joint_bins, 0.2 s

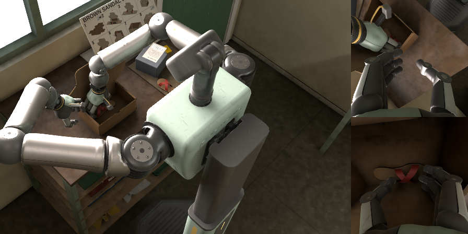R joints 90 3 -117 78 -61 -2 78, 561 13 879, 13 0 -99, 2 100 1, 51, tips 0 -41 145, 23 38 147, 0 28 147, -23 35 147. L joints 107 50 -118 109 -50 18 97, 509 158 1014, -1 -43 -90, -57 75 -35, 30, tips 0 25 145, 23 -23 146, 0 -23 146, -23 -23 147. Torso joints 811. Base. Camera -338 644 2348, 35 -47 -81, -73 -68 8

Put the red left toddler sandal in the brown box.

133 129 131 132 122 130 131 112 128 130 128 128 127 128 128 129 128 128 127 128 128 128 128 128 128 128 128 60 128 128 128 128 128 128 128 128 128 128 128 128 128 128 128 128
